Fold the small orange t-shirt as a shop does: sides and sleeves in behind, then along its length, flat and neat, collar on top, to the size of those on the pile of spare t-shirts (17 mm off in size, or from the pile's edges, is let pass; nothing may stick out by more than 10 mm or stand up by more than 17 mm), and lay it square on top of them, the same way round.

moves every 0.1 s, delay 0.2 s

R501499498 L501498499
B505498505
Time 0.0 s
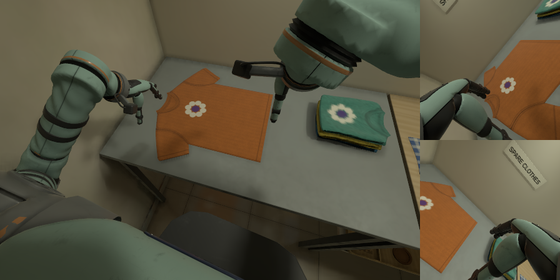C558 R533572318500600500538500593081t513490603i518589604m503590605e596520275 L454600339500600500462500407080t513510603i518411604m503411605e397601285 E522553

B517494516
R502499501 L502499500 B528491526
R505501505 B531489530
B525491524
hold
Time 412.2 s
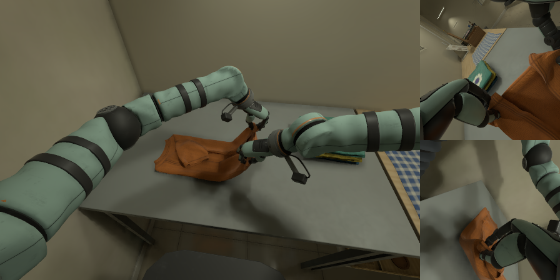C552 R524615324500598522403495523002t513532604i518548605m500546605e607541286 L533615356501599512400500509001t514466604i518453605m504452605e448571315 E508546

R476489504500501500500 L477489505498499500500e484493503
R475490504500501500500 L476490505t504468481i498523488m503511494
R475491504500502500500 L475491505t504467480i498524487m503510494
R475492505 L475492505499499501500t505465479i498525486m503511494
R475493505 L476493505498499501500
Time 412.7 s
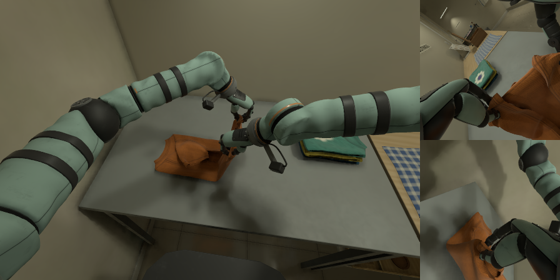C552 R511609326501598522403495525002t513532604i518548605m500546605e597539292 L521609359501600509400500508000t514466604i518453605m503454605e438568316 E508546

R475495504501501501500 L476496505t503468481i497523488
R475497504501502500500 L475498505499500500500t501474486i498519491m498509495
R474499505500502500500 L474499505498499500500t500481492i498514494m496507497
R474501505 L475501505
R474503505500501501500 L475503504499499500500t501483493i499513495
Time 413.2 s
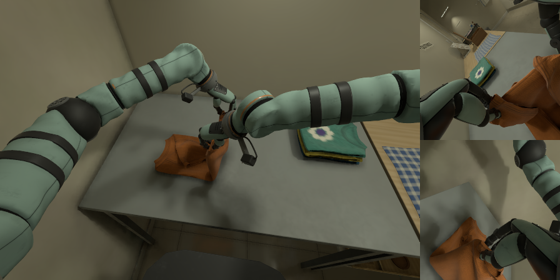C552 R497607330501598522404495527002t513532604i518548605m500546605e585540298 L507607362501600507400500507001t514466604i518453606m506452606e429568315 E508546

R474505505500501501500 L475504505499499500500
R475506504500501500500 L476505505
R476507504500502500500 L476507504498500501500
R477508504 L477508504
R479510504500501501500 L479509504499499500500
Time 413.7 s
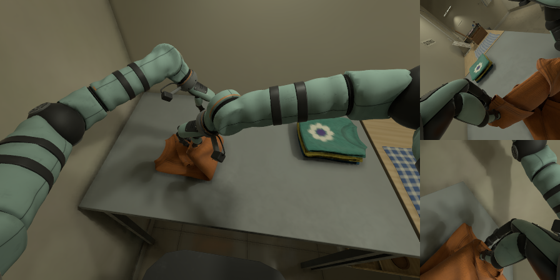C552 R483610333502598520404496529002t513532604i518548605m500546605e571544302 L493610366501600504400501505001t513467604i517453606m503453605e422569313 E508546

R480512504500501501500 L480511504499499500500
R480514504500501501500 L480513504499499501500
R481517504500502501500 L481516504499499501500
R483519504e477515499 L482517503499499500500
R484520503500501500500 L484519503
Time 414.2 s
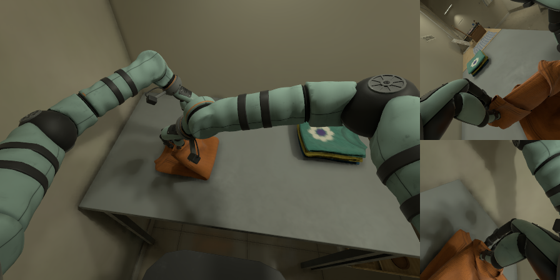C552 R471617336501598519405495532002t513532604i518548605m500546605e558552303 L481617368500600502400500504001t513467604i517453606m503453605e418573310 E508546

R485521502500501500500 L485520503499500501500
R488523502 L487522501499500501500t502480492i500514494
R490523502 L490522501t501482493i500513495
R492521501 L492520501
R495518500 L494517500
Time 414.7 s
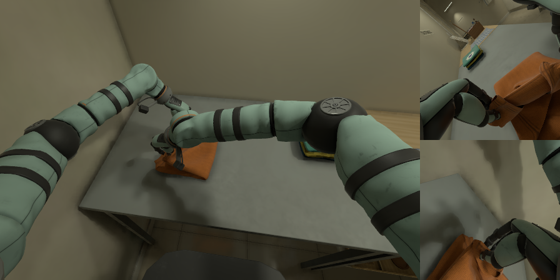C552 R462630338502598518406496533002t513532604i518547605m500546605e547561301 L473629370500600500400500503001t513467605i517453606m503453606e419578309 E508546

R497512500 L497512500
R499508500 L498507499
L499502499
R501500498
hold
